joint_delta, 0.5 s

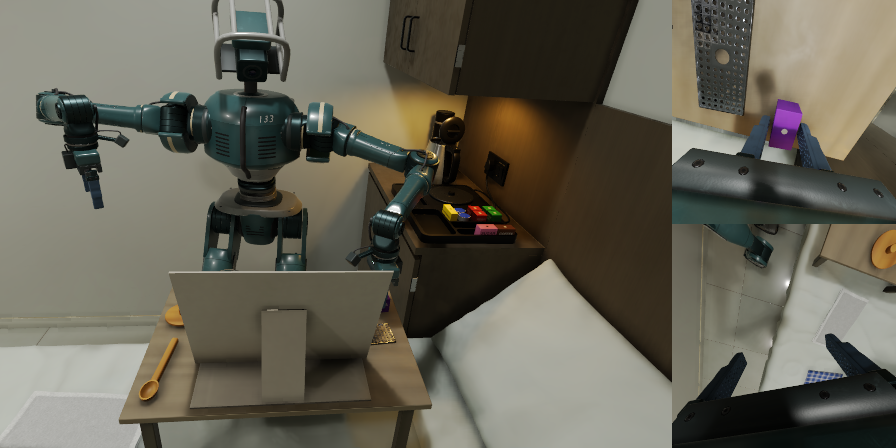R joints 114 75 -98 120 -77 100 -82, 361 -328 1057, 0 0 -100, 79 61 0, 110. L joints 70 68 -81 95 -98 82 -51, 447 397 867, -1 1 -100, -98 -22 1, 39. Torso joints 396. Base. Camera 1296 263 1494, -89 1 -45, -2 100 7

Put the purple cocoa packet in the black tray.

L500500500500500500500491
